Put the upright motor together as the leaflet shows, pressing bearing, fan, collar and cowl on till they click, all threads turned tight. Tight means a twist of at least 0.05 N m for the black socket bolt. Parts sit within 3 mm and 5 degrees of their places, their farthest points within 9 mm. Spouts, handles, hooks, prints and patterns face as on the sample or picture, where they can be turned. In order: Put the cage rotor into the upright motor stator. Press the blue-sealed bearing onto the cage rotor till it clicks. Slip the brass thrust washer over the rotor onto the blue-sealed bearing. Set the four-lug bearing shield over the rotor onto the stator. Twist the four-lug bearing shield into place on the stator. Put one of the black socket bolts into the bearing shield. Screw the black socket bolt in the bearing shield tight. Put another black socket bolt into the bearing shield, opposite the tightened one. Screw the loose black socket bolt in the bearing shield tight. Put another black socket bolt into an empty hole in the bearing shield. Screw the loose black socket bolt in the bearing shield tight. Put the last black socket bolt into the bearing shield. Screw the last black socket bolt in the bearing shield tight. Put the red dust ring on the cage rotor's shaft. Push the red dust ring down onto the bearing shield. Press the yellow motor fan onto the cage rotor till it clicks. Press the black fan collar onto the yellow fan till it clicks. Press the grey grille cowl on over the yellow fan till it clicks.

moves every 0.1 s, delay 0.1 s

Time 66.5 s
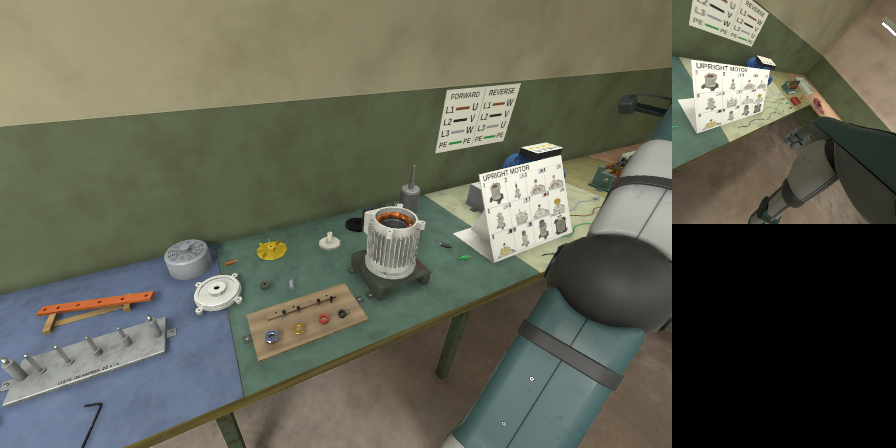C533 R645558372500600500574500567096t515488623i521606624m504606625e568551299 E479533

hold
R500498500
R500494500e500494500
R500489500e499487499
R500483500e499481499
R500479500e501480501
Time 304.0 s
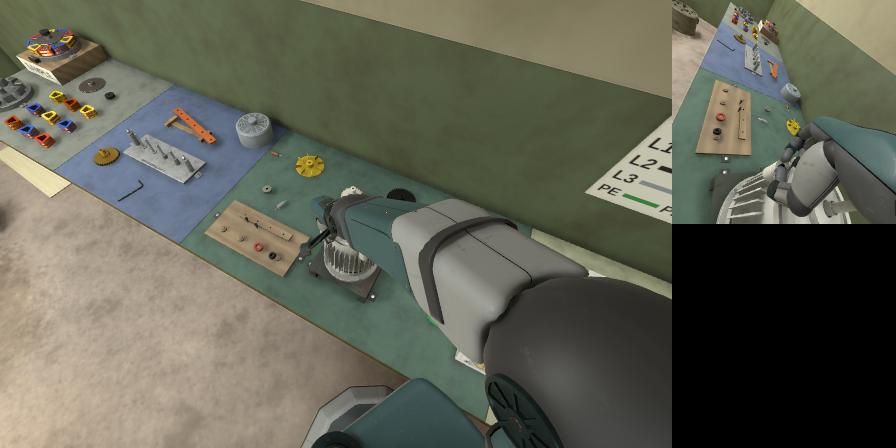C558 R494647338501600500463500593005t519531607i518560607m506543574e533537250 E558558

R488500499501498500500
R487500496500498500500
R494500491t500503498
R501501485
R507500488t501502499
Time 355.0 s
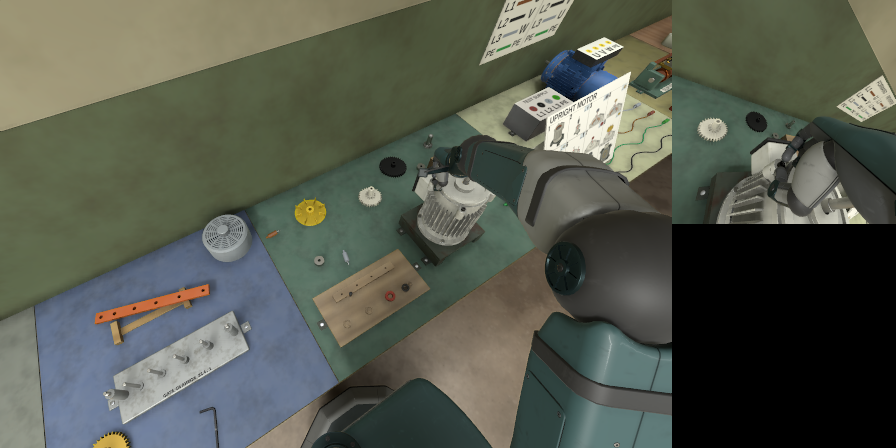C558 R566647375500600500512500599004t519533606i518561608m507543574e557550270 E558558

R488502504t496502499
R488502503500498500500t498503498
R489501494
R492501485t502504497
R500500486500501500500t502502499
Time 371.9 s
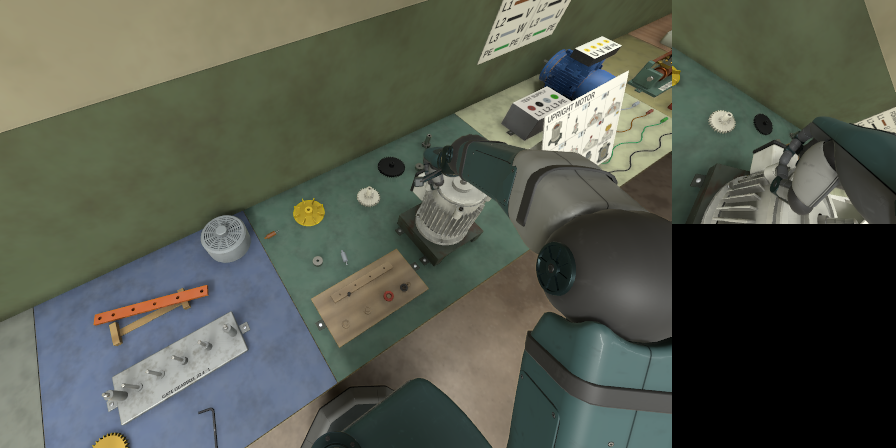C558 R562647374513599501492500600000t517537607i519554608m507544563e554550269 E558558

R505499501500506503500
R505499501500506504500
R505499501500506504500
R505499501500506504500
R505499501501506504500
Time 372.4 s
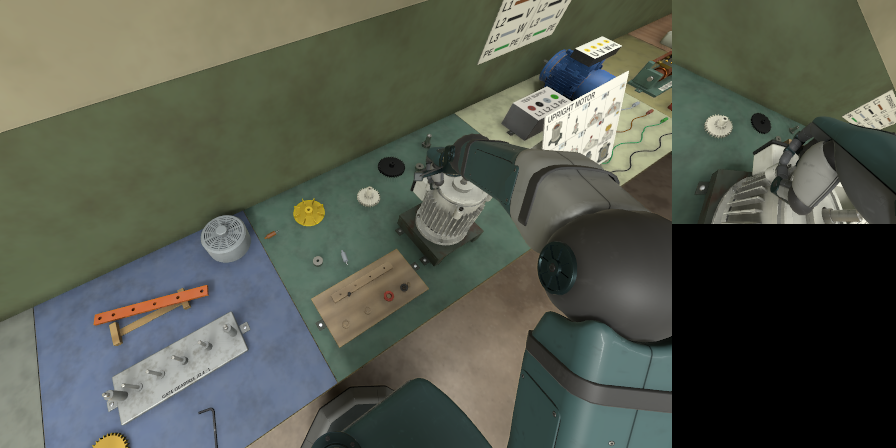C558 R562647374506600499502501600000t517537607i519554608m507544563e555550269 E558558

R505500501501506504500
R506500501501506504500
R506500501500506504500
R506500500500506504500
R506500500501506504500
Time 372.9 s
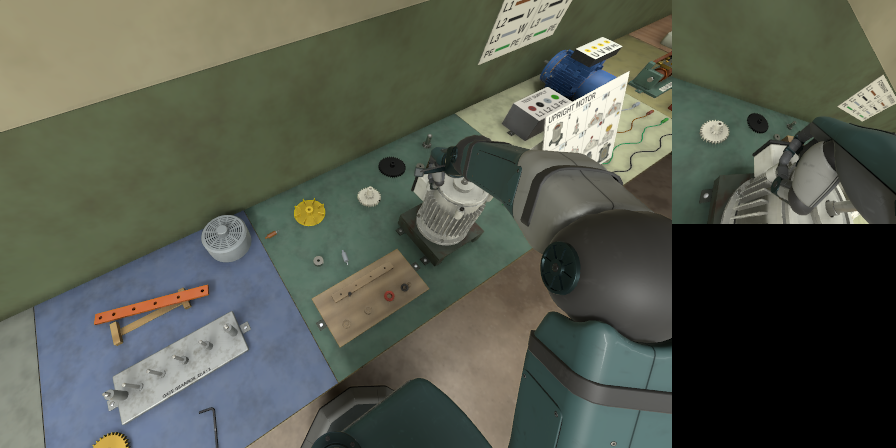C558 R563647374499600500513500599000t517537607i519553608m507544563e556550269 E558558

R506500500501506504500
R506500500500507505500
R506500500500507505500
R506500500501507505500
R506500500501507505500
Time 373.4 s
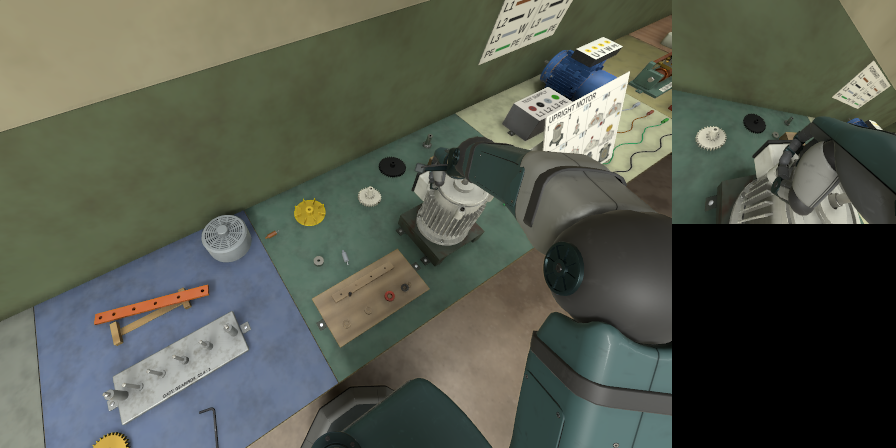C558 R563647374492600502523500597000t516537607i519553608m507544563e557549269 E558558

R506500500501507505500
R506500499502507505500
R506501499502507505500
R506501499501506505500
R506501499501506505500
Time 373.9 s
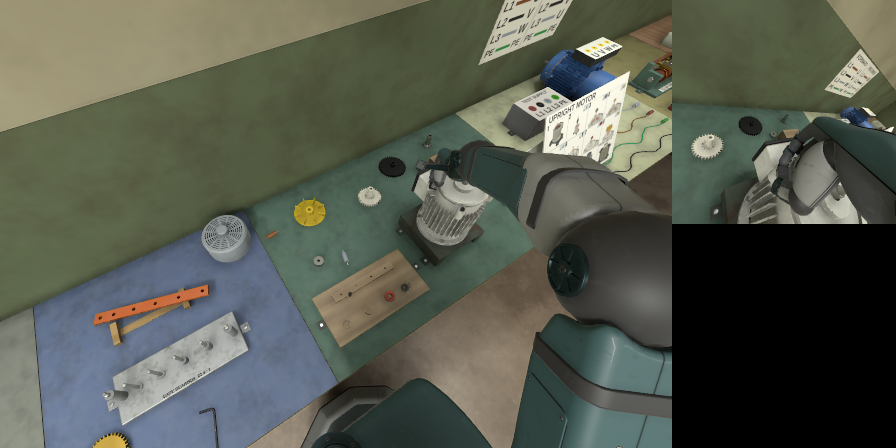C558 R563647374485599505533500594000t516538607i520550605m507544563e557549268 E558558

R506501499502507505500t505526481i504484488m500501500
R506501499502507505500
R501502502502506505500t504525483i504484488
R499502504502506505500i504483487
R498503504502506505500i504483486
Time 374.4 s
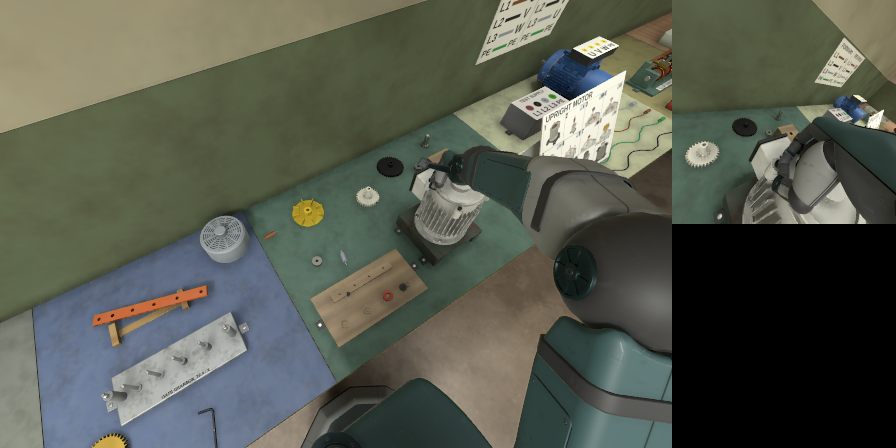C558 R563647374478597511543500590000t517540606i520548606m507545563e557548268 E558558

R498503504502506505500t505525483
R498503504502505504500
R499503504501503503500
hold
Ri504482485
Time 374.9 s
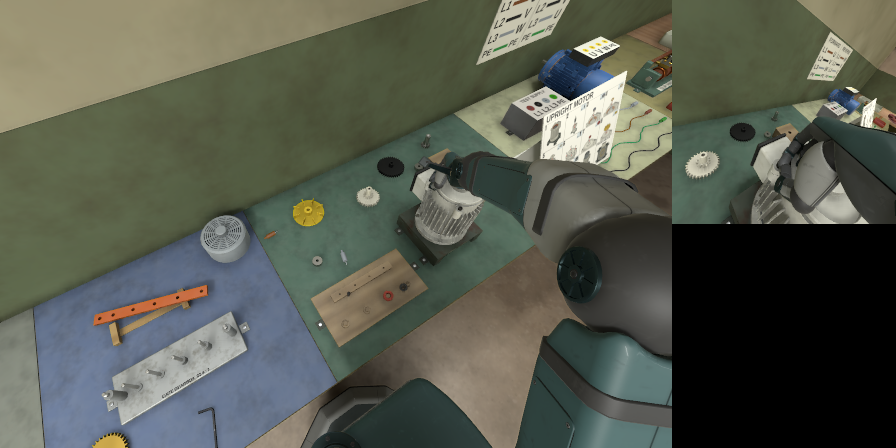C558 R563647374473595516550500586000t514541605i520548606m507545563e556547267 E558558

R501503504
R500501502500500500500
hold
Rt509523485
R501501502
R500500501
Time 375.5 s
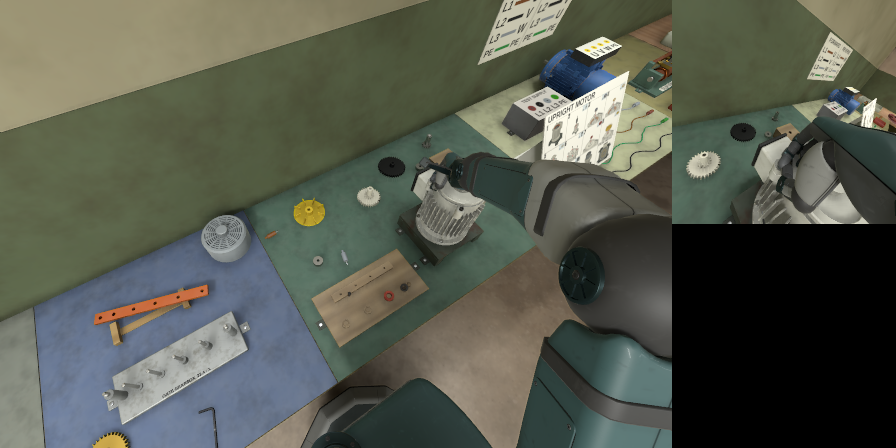C558 R563646373473595517550500586000t513542605i520546606m507545563e556547267 E558558

hold
Ri504484486
Rt509521484i505485486
Ri505486486
Rt507517487i504489489m500500501
Rt505504495i502501497m500498504
Rt502490500i500514502m500499506
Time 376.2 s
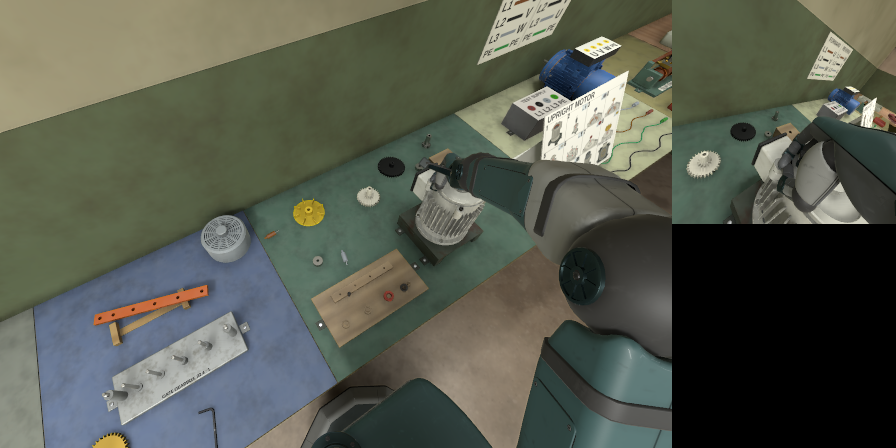C558 R563647373473595516550500586000t512543604i520547605m507545564e556547266 E558558

Rt501485503i499518504m500499509
R499500500t501487502
Rt502494502i498507502m500500505
Rt503499500i499501500
Ri499499500
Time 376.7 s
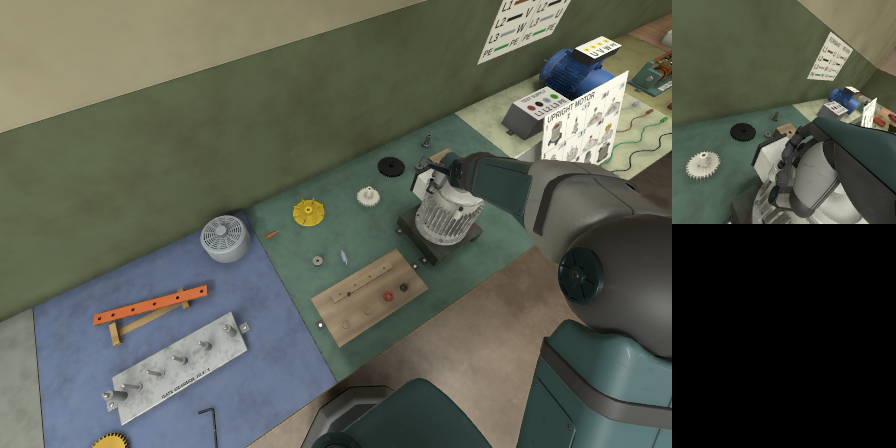C558 R562647373472595516550500586009t515530606i520565608m507543574e556547266 E558558

Rt501501500i499498500
hold
hold
R501502502499497498500t501501501i500499500
R502504506496492494500t501501500
R502504507495489491500
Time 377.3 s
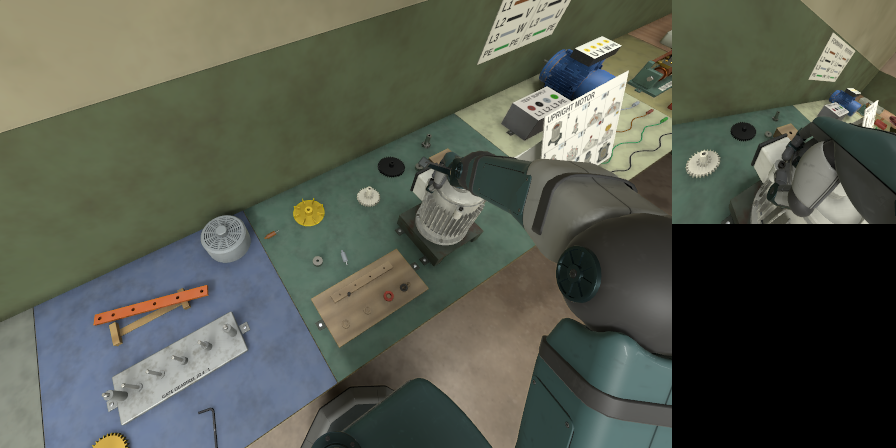C558 R563647374474596514548500588007t517531606i518563608m507544574e556547267 E558558

R501502504496488491500t500501500i499499500
R501500502497488491500t500503499
R500500502497488491500t500504499
R500500502497488491500
R501500501498488491500t499505498
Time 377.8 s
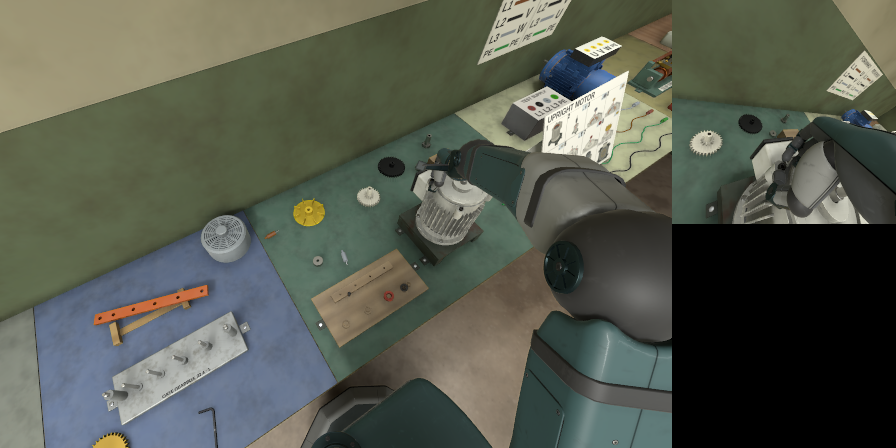C558 R564648375489599503527500596008t518530607i518562608m507544574e556550270 E558558

R500500502499488491500t499506498
R499500502499488491500
R499500502499487491500t500506498
R499500502499487491500t500506497
R499500501500487491500t500507497
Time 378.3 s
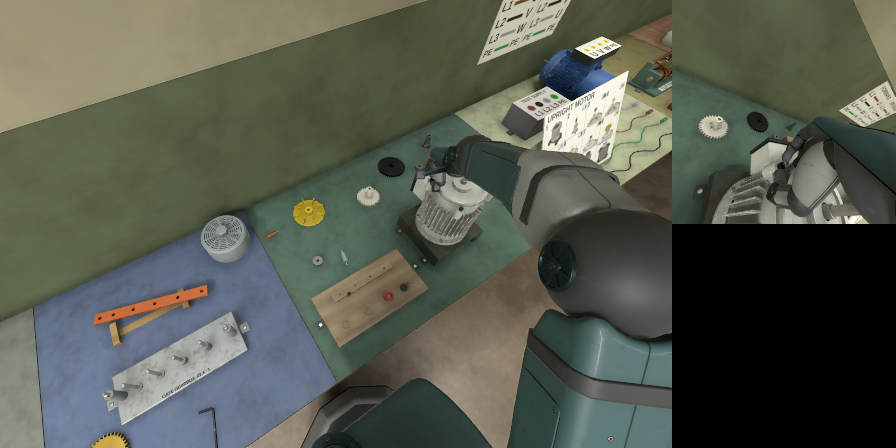C558 R564648375505600500504500600007t517531607i518562608m507544574e556551270 E558558

R499500501500488491500
R499499502500491493500t500507497
hold
hold
R500500502501500500500t498508496
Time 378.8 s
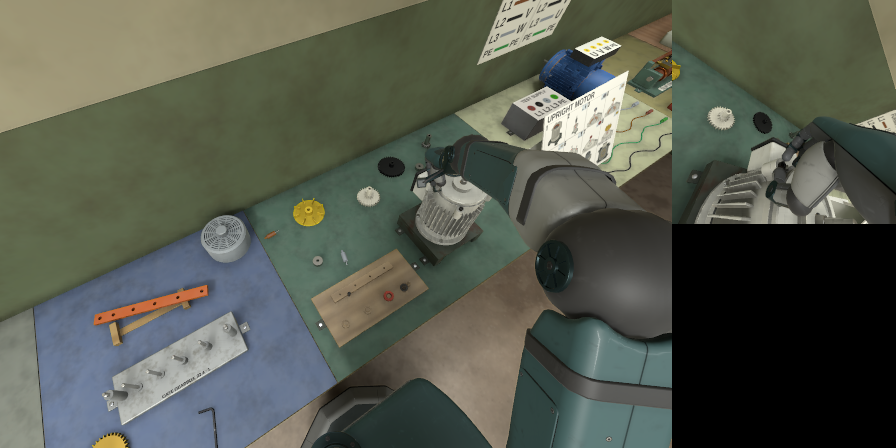C558 R564648375516599501489501599006t519531607i518562608m507544574e555551270 E558558

hold
R500500502500500500500
R500499503
Rt498507497
hold
Rt497507497
Rt497505497i500498499
Rt499501499i501494500
hold
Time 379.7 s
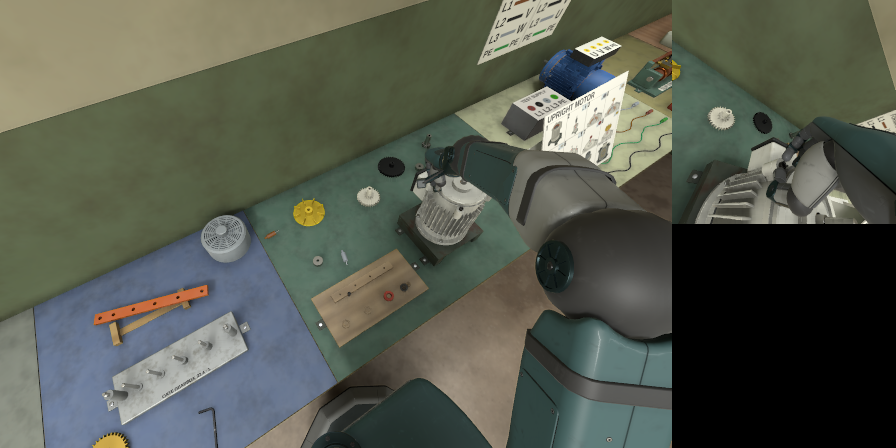C558 R564648375516599501489500599005t518532607i518561608m507544574e555550270 E558558

Ri500500499
Rt500512494i502492494m500500498
Rt501521488i503485489m500500497
Rt501526484i504480486m500500497
Rm500500497
Rt501526483i504479485m500500497
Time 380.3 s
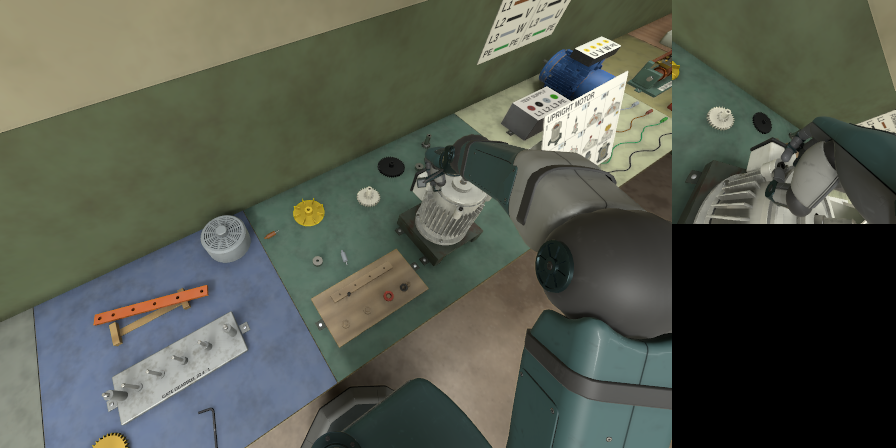C558 R564648375516599501489500599005t520531608i519559608m507544571e555551270 E558558

Rm500500497
Rm500500497
hold
Rm500500497
hold
Rm500500497
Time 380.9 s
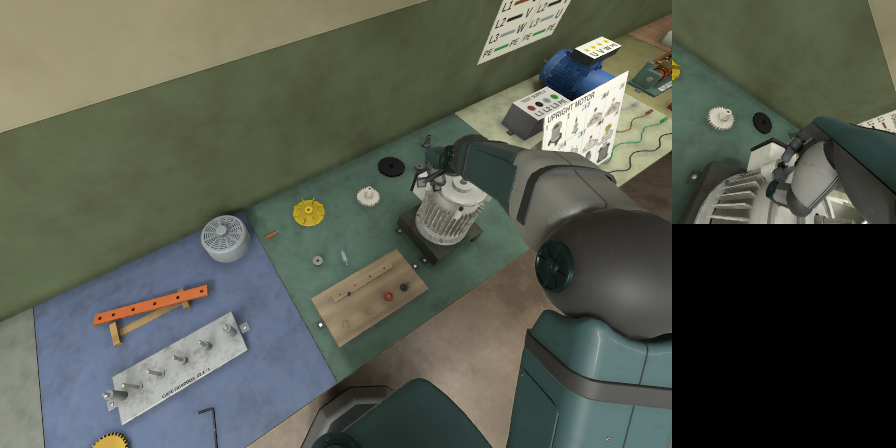C558 R564648375516599501489501599005t519531608i518559608m507544566e555551270 E558558

hold
hold
Rm500501499
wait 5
R500501502500502501500
R500501502500504503500
R500501501500505504500
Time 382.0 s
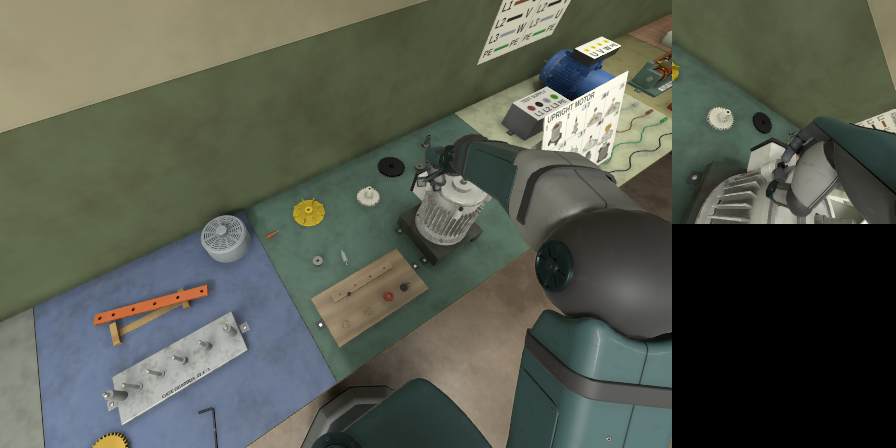C558 R564648375515599501490501600005t519531608i518559608m507545563e555551271 E558558

R501501501500506504500
R501501501500506504500
R501501501500506505500
R501501501500506505500
R501501501501506505500
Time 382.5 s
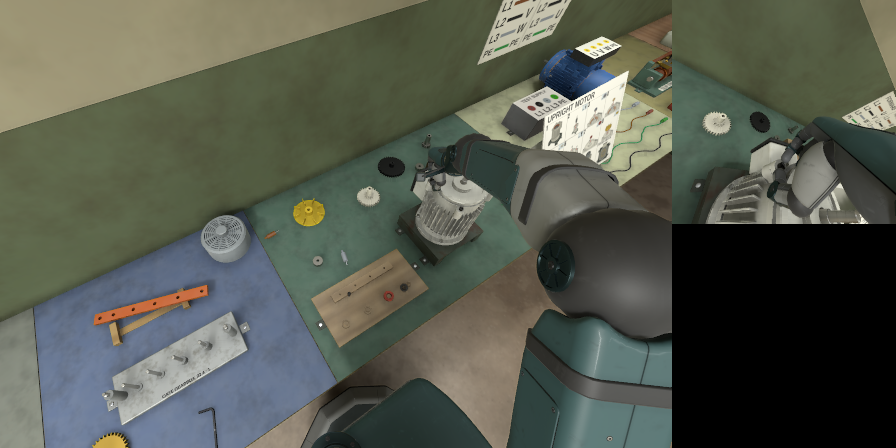C558 R564648375507600499501501600005t518532608i518559608m507545563e555551270 E558558

R501501501501506504500
R501501501500506504500
R501501501500507505500
R501501501501507505500
R502501501501506504500
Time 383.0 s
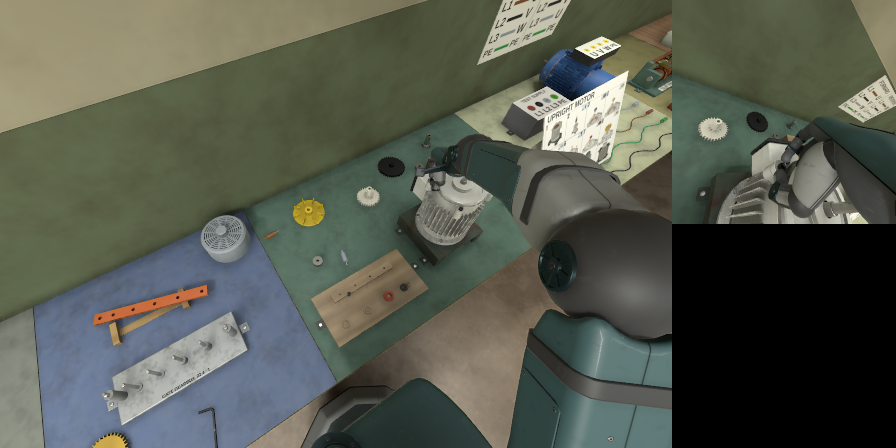C558 R563648375500600500511500599005t516532608i518559608m507545563e556551270 E558558

R502501501501506504500
R502501501501507505500
R502501501501507505500
R502501501501507505500t507526481i505479485
R502501501501507504500
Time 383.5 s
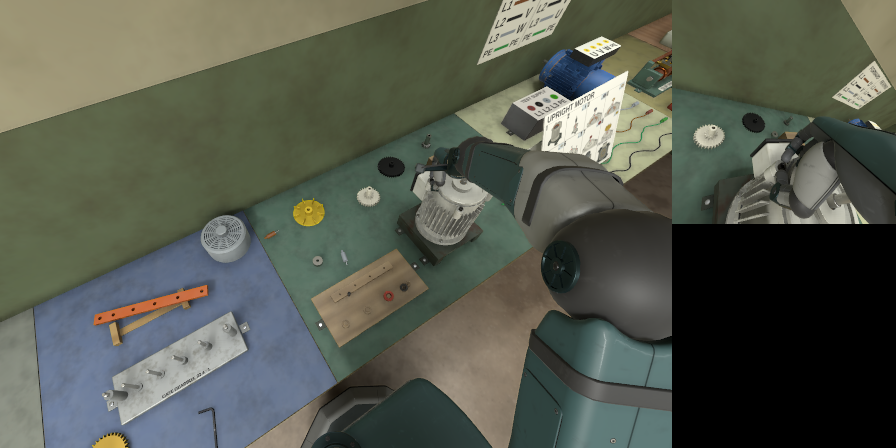C558 R563648375492600501522500598005t515532608i518559608m507545563e556550270 E558558

R502501501501506504500
R501501501502506504500
R501501501502507505500
R501501502501507505500
R501501502501506505500
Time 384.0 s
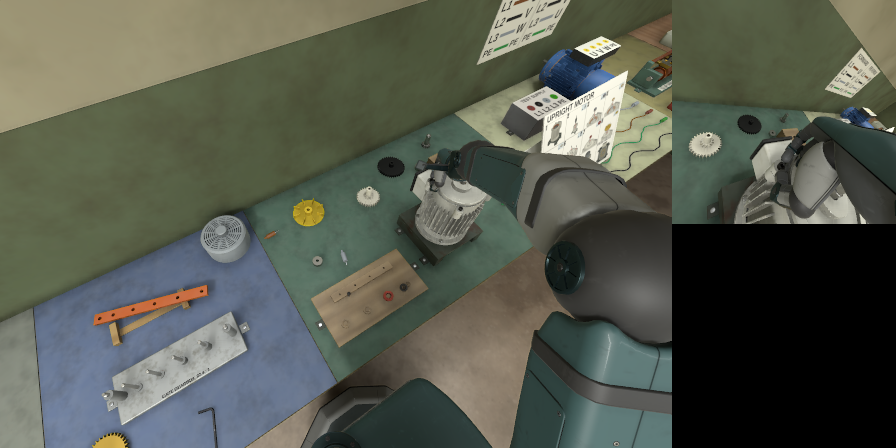C558 R563648375485599505532500595005t514532608i518559608m507545563e556550270 E558558

R501501502502506504500
R501501502502506504500
R501501502502507505500i505480486
R500501502503507505500
R500501502503506504500
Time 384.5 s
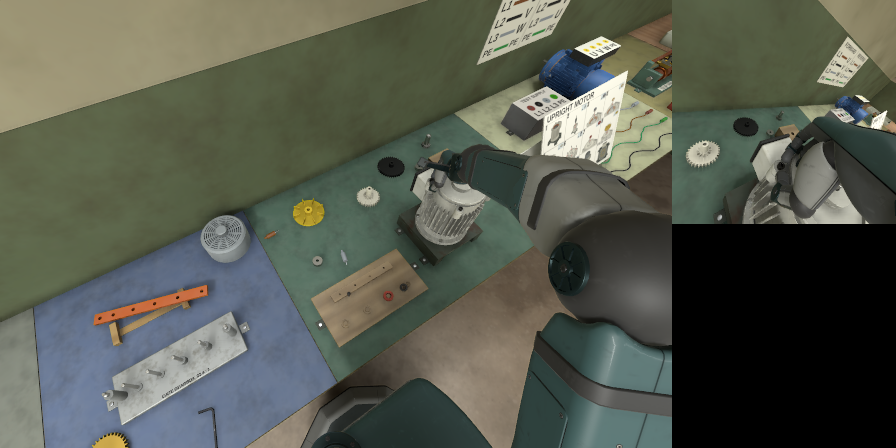C558 R563648375478597510542501591004t514532608i518559608m507545563e556549269 E558558

R500501502502506504500
R500501502502506505500
R500501502502505504500
hold
Rt511526481
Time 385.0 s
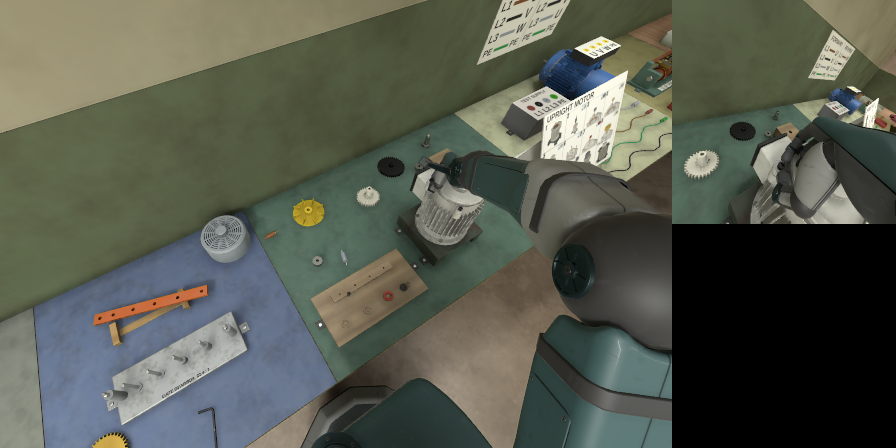C558 R563648375473595515550500587004t512533608i518559608m507545563e556549268 E558558

hold
R499501501500500500500
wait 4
Rt507516491i502488494
Rt501502499i500498499
Rt500498500i500502500
hold
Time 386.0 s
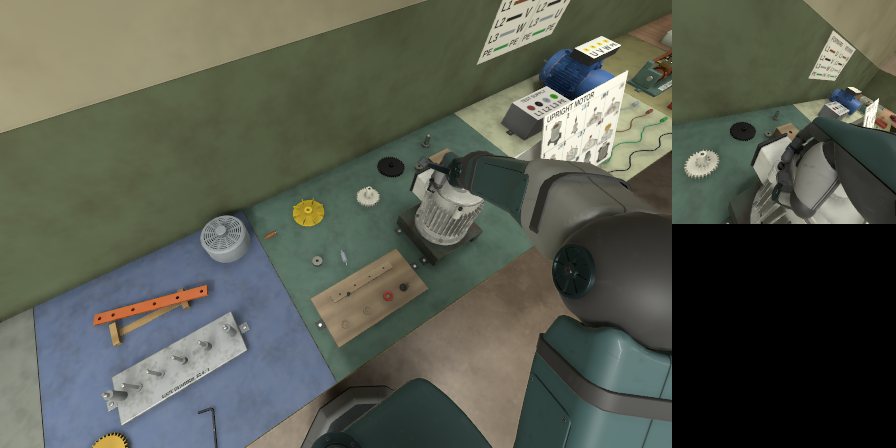C558 R563648374473595515549500587004t513533608i518560609m507545563e556548268 E558558

hold
hold
R502500500
hold
hold
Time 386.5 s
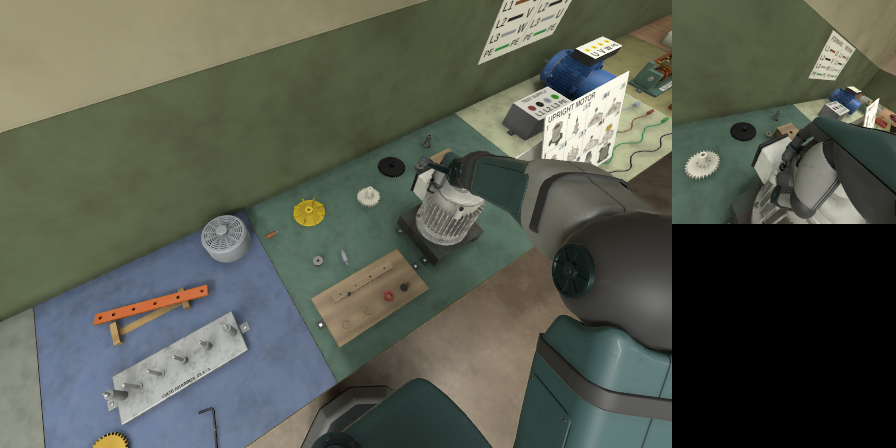C558 R563648375473595515550500587007t513531608i518561608m507545563e557548268 E558558

R501500501498496497500
R501500502496491493500
R500500502496488491500
R498500502496487491500
R498500501497488491500
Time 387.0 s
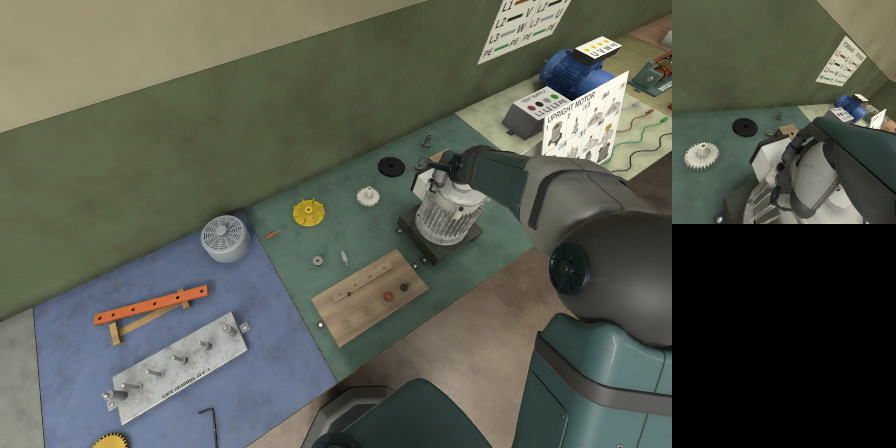C558 R564648375480598509540500592008t513530608i518561608m507545563e557549269 E558558

R499499501497488491500
R499499501498488491500
R499500501498488491500
R499500501498488491500t499502499
R499500500499487491500
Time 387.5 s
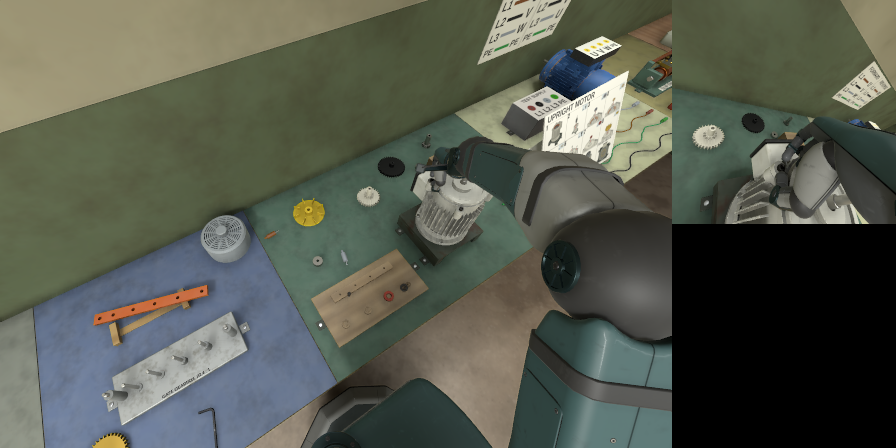C558 R564648375495600501519500598008t514530608i518561608m507545563e556550270 E558558

R499500500500487491500t498502499
R500500501500488491500
R500500501500488491500t496502499
R500500501500488492500
R500500501500492495500t494502499
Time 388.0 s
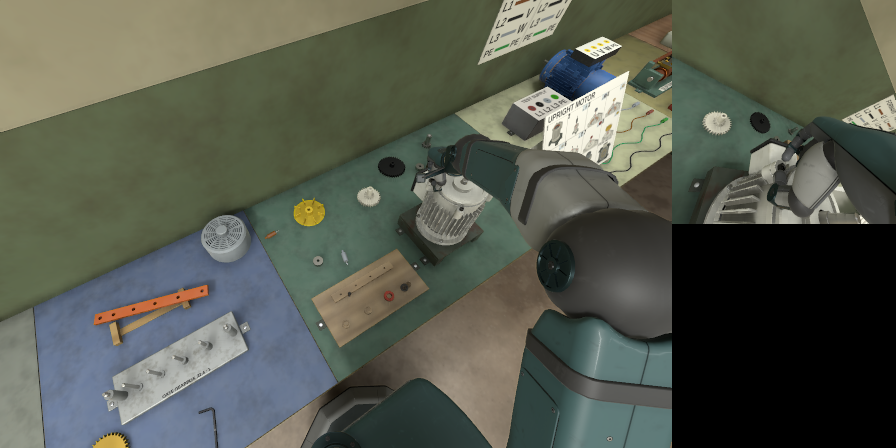C558 R564648375511599500496500600008t517530608i518561608m507545563e556550270 E558558

R501500501t493502499
Rt492503499
Rt491502498
Rt490502498
Rt489502498
hold
Rt488502498
Rt487502498
hold
Rt496502498i501494499m499499511
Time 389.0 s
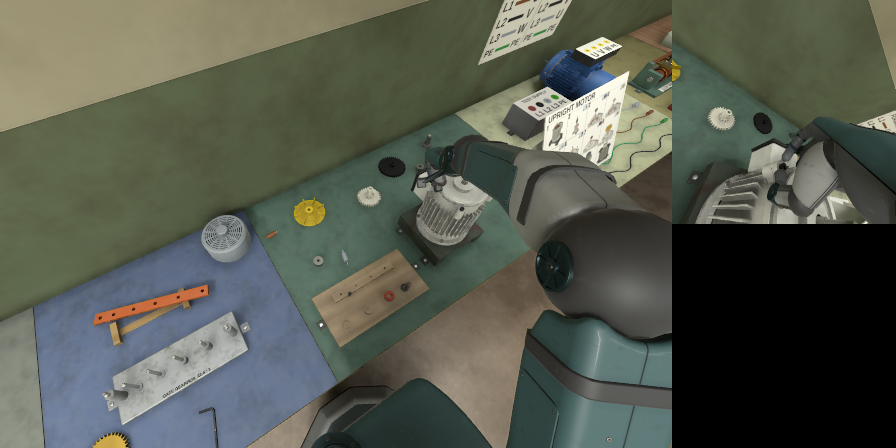C558 R564648375516599501489501599007t517531607i518561608m507545563e556550270 E558558

Rt500501499
Rt500500499i500495500
Rt499506497i501496497
Rt498516492i502489492m500500498
Rt499524486i504482486m500500497
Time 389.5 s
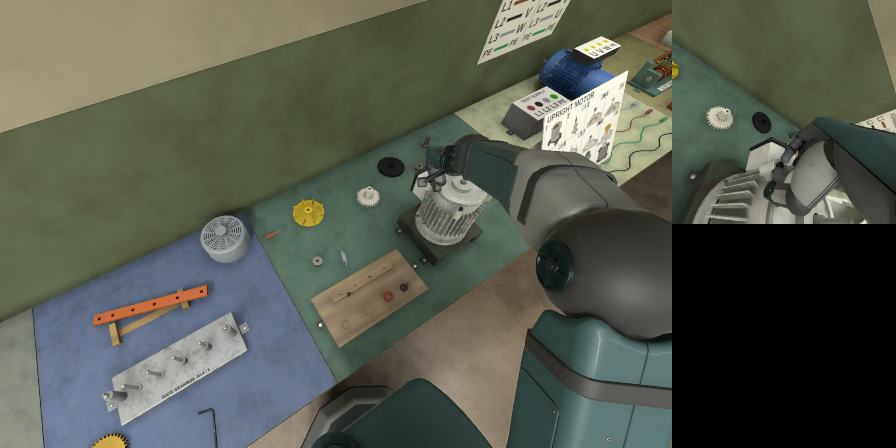C558 R564648375516599501489501599005t521530607i518558608m506543573e555550270 E558558

R499500501t500525484i505479484
Rt499526484i505478484m500500497
R498500501m500500497
Rm500500497
R499501501i505478483m500500497
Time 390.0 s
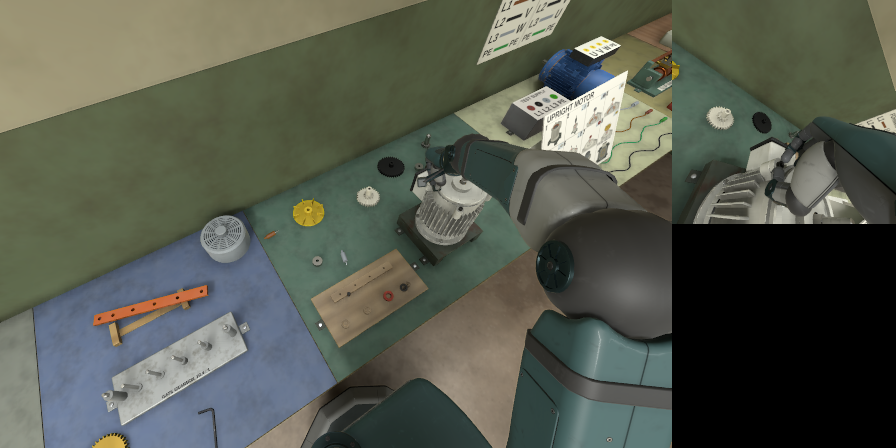C558 R564648375516599501489501599005t521531608i518559609m506544568e555550270 E558558

hold
Rt499525483m500500497
hold
hold
Rm500501498
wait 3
R498501501500502502500
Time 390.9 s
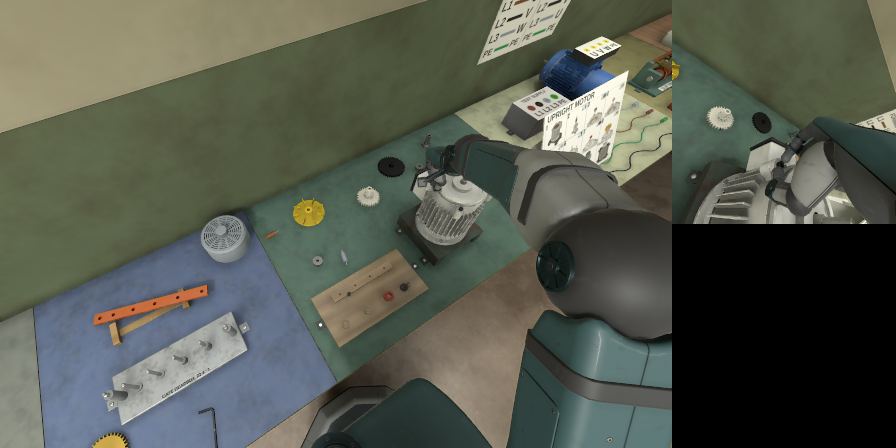C558 R564648375516599501489501599005t520532608i518559609m506545563e555550270 E558558

R499501501500505504500
R499501501500506504500
R499501501500506504500
R499501501500506504500
R499501501500506504500
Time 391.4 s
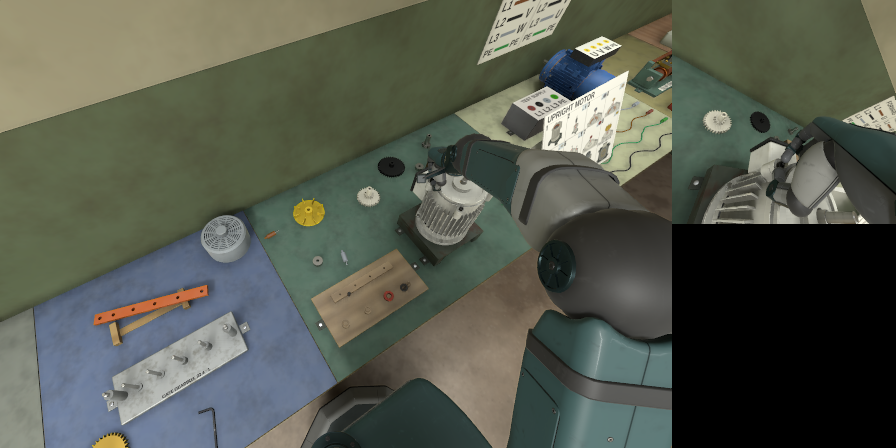C558 R564648375510600500498500600005t519532608i518559609m506545563e555550270 E558558

R499501501500506504500
R499501501500506504500
R499501501501506504500
R499501501501506504500
R500501501501506504500
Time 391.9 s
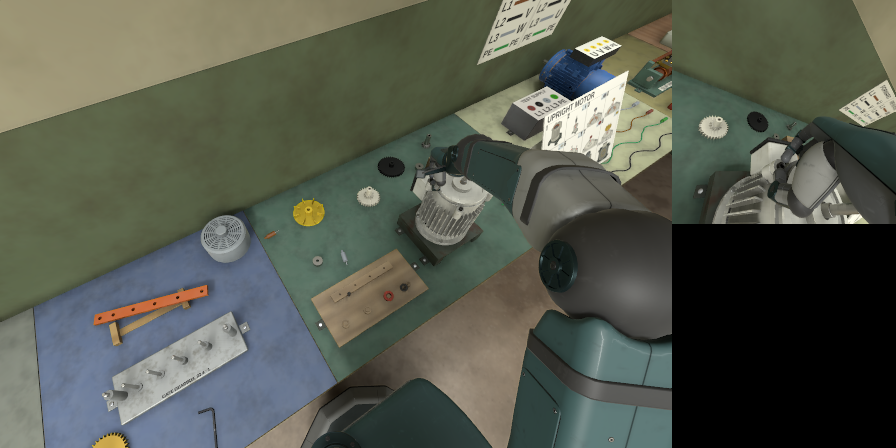C558 R564648375502600500508500600005t517532608i518559609m506545563e556550270 E558558

R500501501500506505500
R500501501500507505500
R500501501501507505500
R501501501501506504500
R501501501501506504500
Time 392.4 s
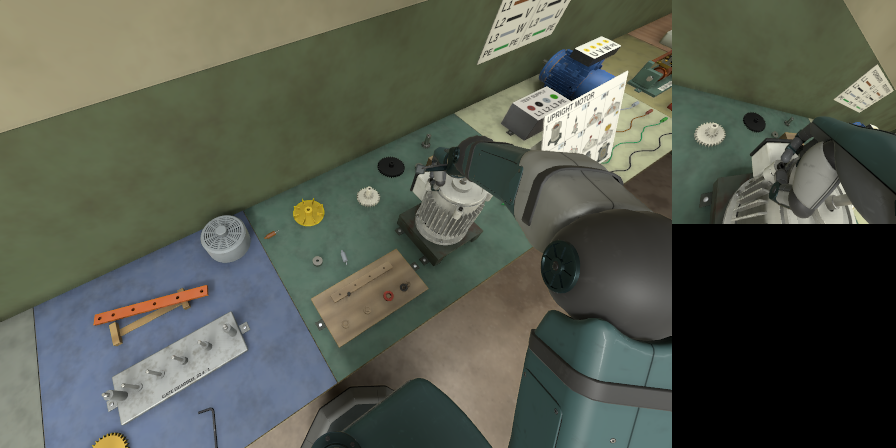C558 R564648375494600501519500598005t515532608i518559609m506545563e556550270 E558558

R501501501501506504500
R501501501501507505500
R501501501502507505500
R501501501502506504500
R501501501501506504500
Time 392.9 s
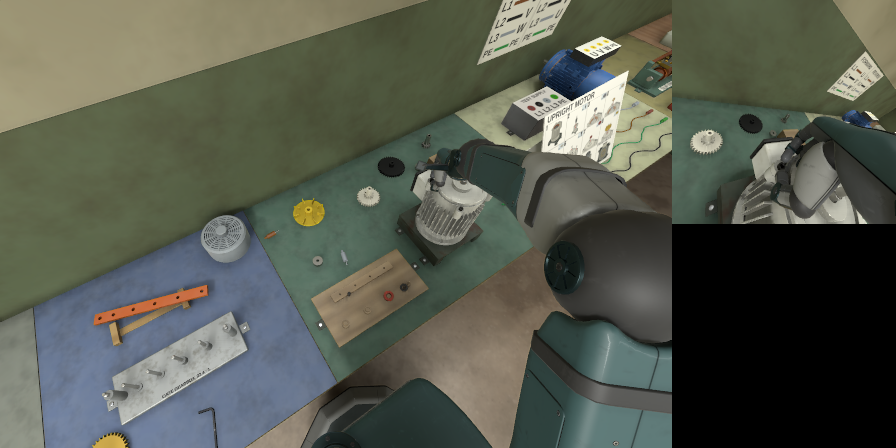C558 R563648375487599504529500596005t514532608i518559609m506545563e556550270 E558558

R501501501501507505500
R501501501502507505500
R501501501502506504500
R501501502502506504500
R501501502502506505500
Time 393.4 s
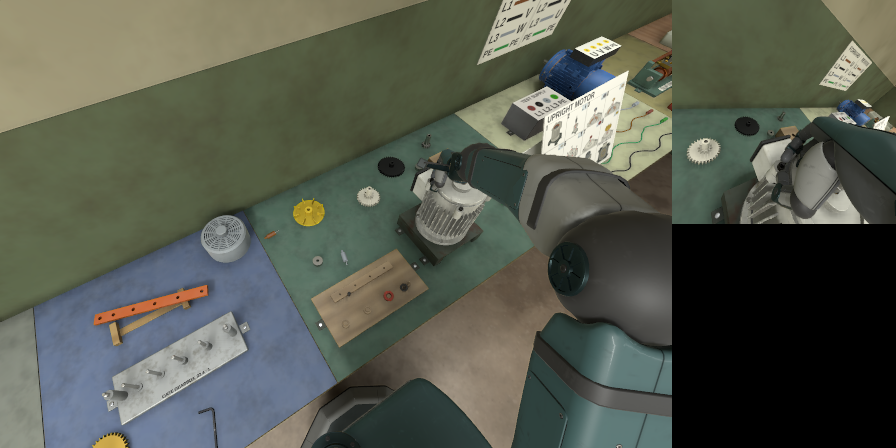C558 R563648375481598508539500592004t513532608i518559609m506545563e556549269 E558558

R501501501502507505500
R501501501502506505500
R501501502503506505500
R500501502503506504500
R500501502502504503500
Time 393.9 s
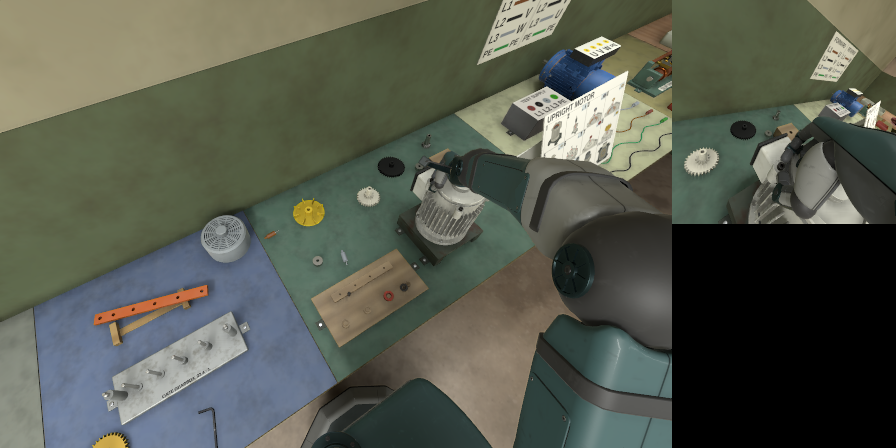C558 R563648375474595514549500587004t512533608i518559609m506545563e557549269 E558558

hold
Rt509524483
hold
R500501501500500500500
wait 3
R500500500500500500500
hold
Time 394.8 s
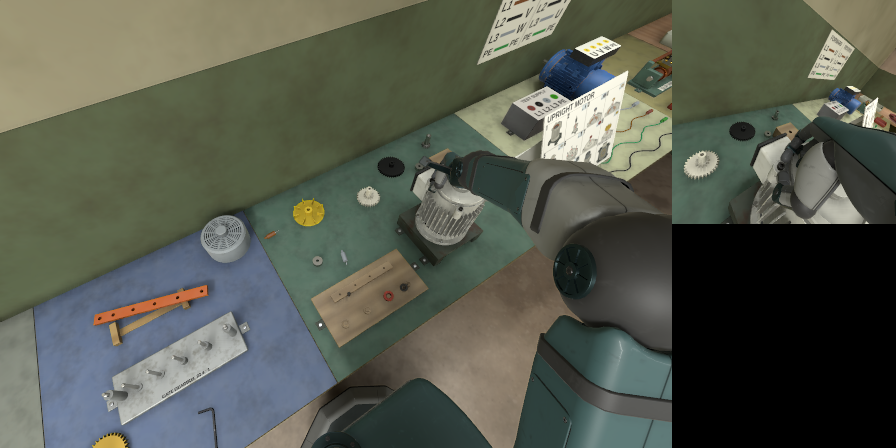C558 R563648374473595515550500587004t512533608i519559609m506545563e556548268 E558558

hold
hold
R500500500500500500500
Rt510525483
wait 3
Rt506515492i502486492
Rt500501499i500498499
Rt500498500i500502500
hold
Rt500498500
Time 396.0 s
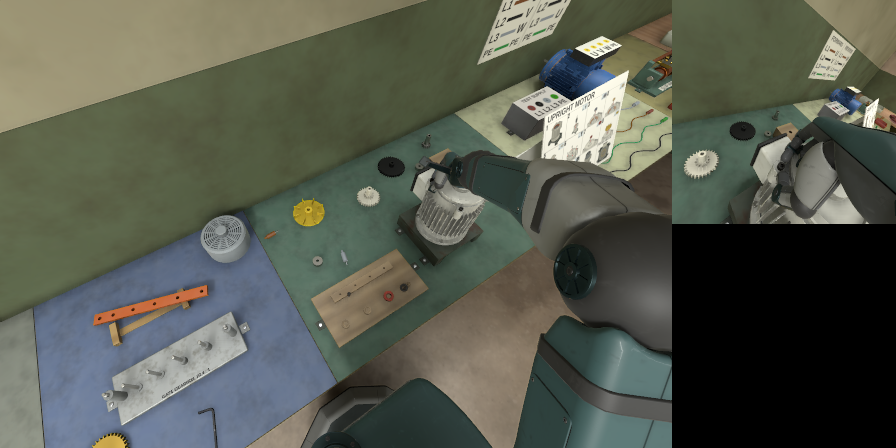C558 R563648374473595515550500587005t513532608i519560609m506545563e557548268 E558558

Rt502501500i499502500m500499504
Rt503502499i499501499m500498507
Rt504502499m500499507
Rm500500505
hold
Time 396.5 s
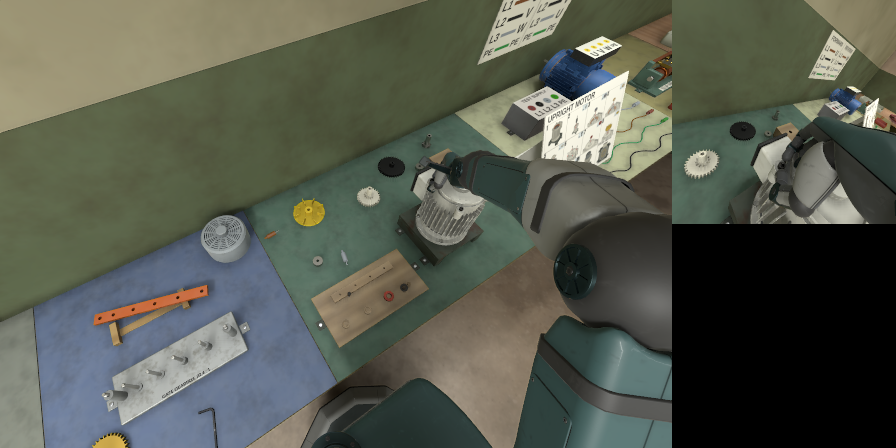C558 R563648374473595515550500587005t516532607i518562608m506543570e557548268 E558558

hold
hold
R500500502499496497500
R500500503497491493500i500499499
R500500503496488491500i500499500
R500500502496488491500t500503498
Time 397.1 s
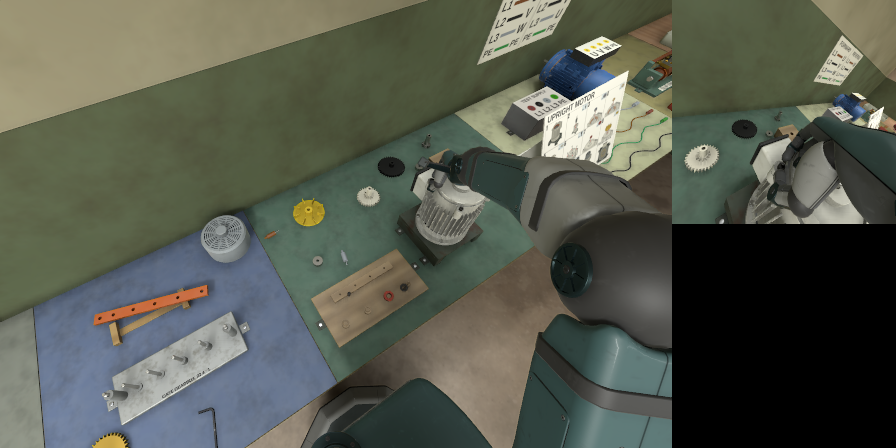C558 R563648375478597510542500591007t517530608i518562608m506543571e557549268 E558558

R500500502496488491500
R500500502497488491500t500504498
R500499502498487491500
R499499502498487491500t500505498
R499500502498488491500
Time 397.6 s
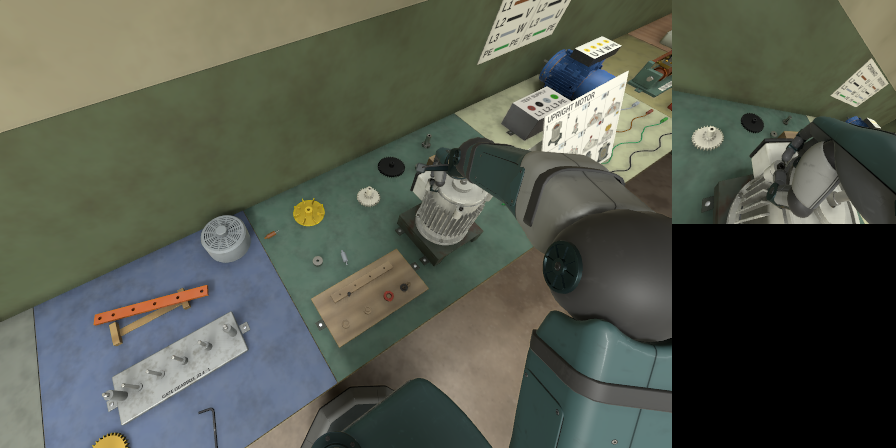C558 R564648375493600501521500598007t517530607i518561608m506543571e556550270 E558558

R499500501499488491500
R499500501499487491500t499506497
R499500501500487491500
R499499502500487491500
R499499502500488491500
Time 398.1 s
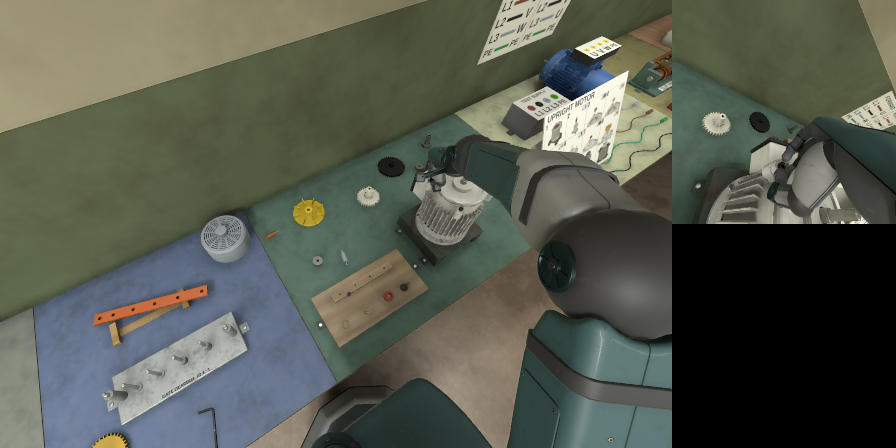C558 R564648375510600500498500600006t517532607i518561608m506543571e555550270 E558558

Rt499506497
R500499502501497498500
hold
R500499502500500500500t498507497
hold
Rt497507497
